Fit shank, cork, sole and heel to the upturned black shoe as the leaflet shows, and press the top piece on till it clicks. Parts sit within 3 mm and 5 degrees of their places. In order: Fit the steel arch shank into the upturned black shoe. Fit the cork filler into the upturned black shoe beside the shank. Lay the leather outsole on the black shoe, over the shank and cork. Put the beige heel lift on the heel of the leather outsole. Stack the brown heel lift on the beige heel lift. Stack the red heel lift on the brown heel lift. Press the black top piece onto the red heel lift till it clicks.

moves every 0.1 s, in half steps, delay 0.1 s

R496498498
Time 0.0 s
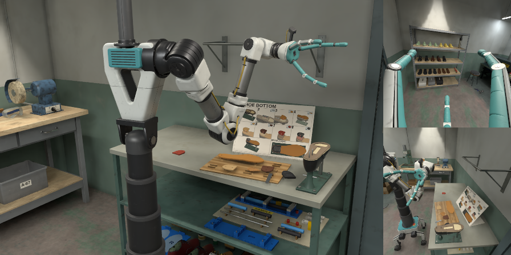C516 R617529563563507422427541445175t500404700i583548700m417548700e528602601

R490490498496504498500t500506500i495497500m505497500
R482480493492508496500t500512500i490494500m510494500
R466466491484516489500t500512500i490494500m510494500
R452452488476524487500t500511500i491495500m509495500
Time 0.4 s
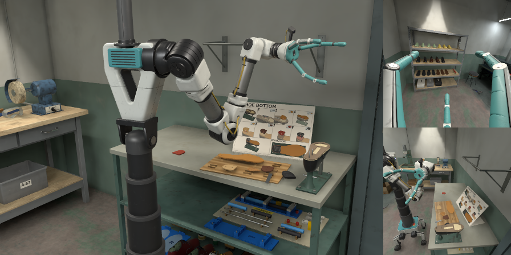C516 R615526562560503420426540446157t500415700i574542700m426542700e528603600

R438444492471528483500t500511500i490495500m510495500
R428440493469532481500t500511500i491495500m510495500
R420440497469532479500t500511500i491495500m509495500
R414440501469532479500t500511500i491494500m509494500e515512461
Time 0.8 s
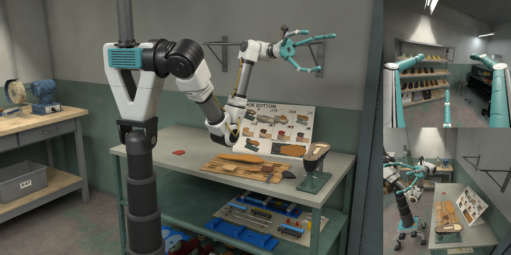C516 R603515560544482412421539453130t500429700i562536700m438536700e529605595

R410440507471532477500t500511500i491494500m509494500e518510459
R404442510471532477500t500511500i490494500m510494500e520508459
R399442514471532475500t500511500i490495500m510494500
R395444520471532473500t500511500i490495500m510494500
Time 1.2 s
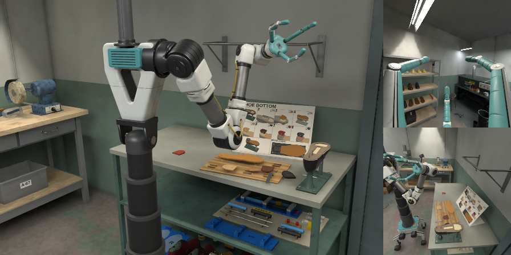C516 R587504561524463411419543460101t500444700i550529700m450528700e531607589

R391446524473532471500t500512500i490494500m510494500
R387448528473532471500t500512500i490494500m510494500e523500463
R385452532475532471500t500512500i490494500m510494500e527498463
R383456536475532469500t500505500i490494500m510495500e529496463
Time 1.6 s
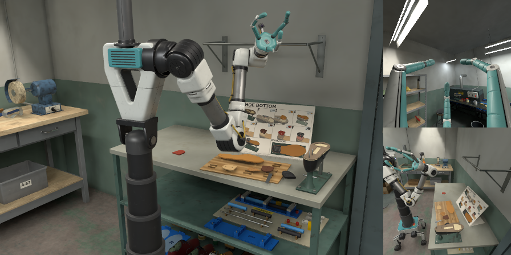C516 R567495566501447415420550467072t500460700i537522700m463521700e535607583

R380462542477530469500t500505500i495497500m505498500e531494467
R380466546477530467500t500502500i499499500
R380470550477530467500t500511498i490494498m511494498
R380476552477532467500t500501500i498499500m501499500
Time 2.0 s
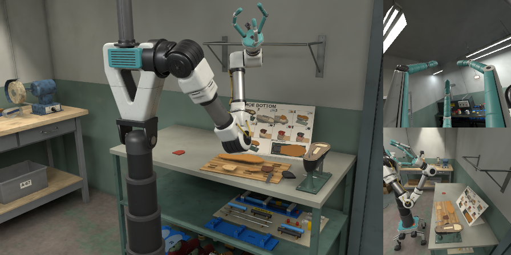C516 R545488574477438425425561473057t500466699i531518699m470518699e539606579

R382484556479532465500m499500500
R382492560481532465500e541480471
R386498564481530463500
R387504566481530463500
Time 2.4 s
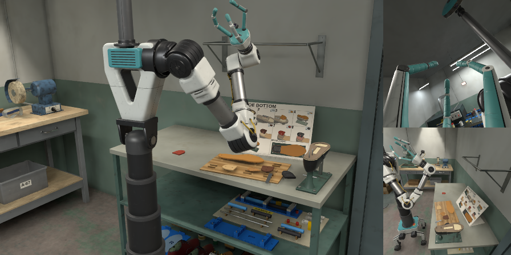C516 R524486585452437439434572478057t500465700i530517700m470518699e545603575

R391512566483530463500
R393520568485530461500
R399528572485530461500e545468478
R405536573485530461500
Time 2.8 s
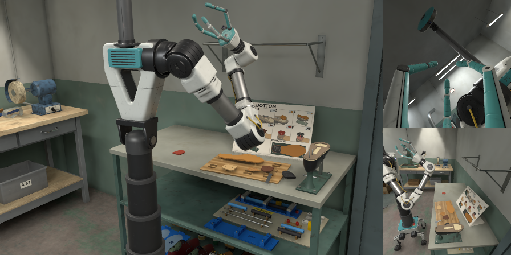C516 R504490598430445454448583481058t500465700i530517700m469518699e551599573

R411544573487530462500
R415552573487530460500
R421558575487530460500
R427566573489528460500
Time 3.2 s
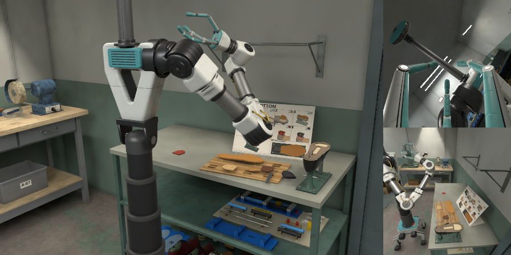C516 R489500612413460471464592482058t500465700i530517700m469518699e558593571

R435572572489528460500
R443580572491528460500
R451586570491528460500
R457590568492528458500e539460477
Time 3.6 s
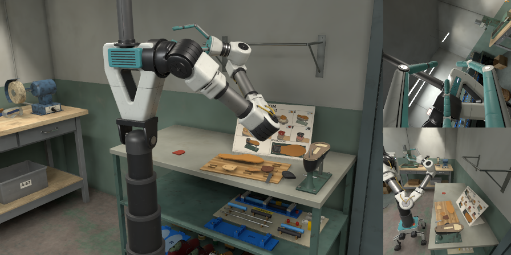C516 R478514625403481487483597481058t500465700i530517700m469518699e563588570

R466596565494526458500e537458477
R476602563494526458500e535460477
R484608561494526458500
R492612558494526456500
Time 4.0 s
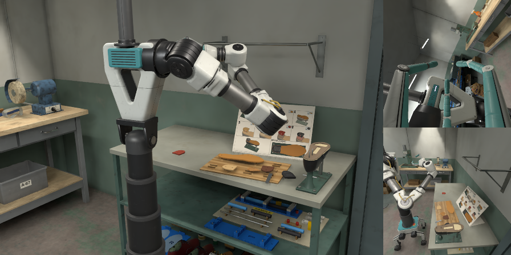C516 R474534637400504502504598478058t500465700i530517700m469518699e568582567

R500612554496524456500
R510614550496524456500
R518616545496522456500
R525618539496522458500
